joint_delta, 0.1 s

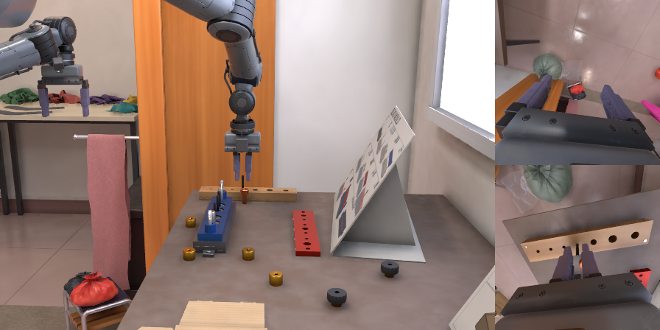R joints 50 56 -76 54 -62 -6 -90, 456 -545 66, 0 0 -100, -11 -99 0, 20. L joints 26 -13 -43 86 21 -115 24, 457 -75 249, 0 0 -100, 0 100 0, 94. Torso joints 559. Base. Camera -973 -479 466, 97 -5 -25, -5 -100 0

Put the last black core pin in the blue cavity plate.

R498497499496504501498500 B500500500
